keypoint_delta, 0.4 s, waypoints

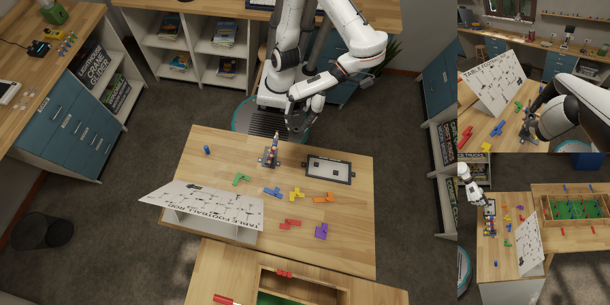R 201 659 382, -9 88 -46, -99 -2 16, 8, tips 22 45 177, 22 86 178, 9 64 89, -14 61 79, -31 60 72. Base. Camera 958, -5 91 40, 100 6 0

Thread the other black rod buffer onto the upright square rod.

R437472519494503506511503503t502516496i502485495m500500500r500500500l501500500 B500500500
